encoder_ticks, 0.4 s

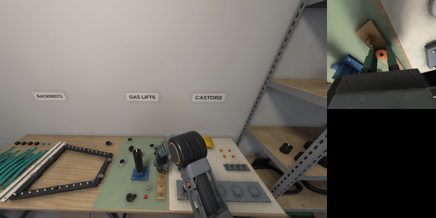R joints -24 43 103 0 34 47, 477 189 34, 0 1 -100, -38 -92 -1, 27. Torso joints 513. Base. Camera 30 168 766, 87 2 -49, 2 -100 0
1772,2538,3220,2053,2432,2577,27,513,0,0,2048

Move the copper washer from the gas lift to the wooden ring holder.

1772,2536,3221,2053,2432,2577,39,512,0,0,2048
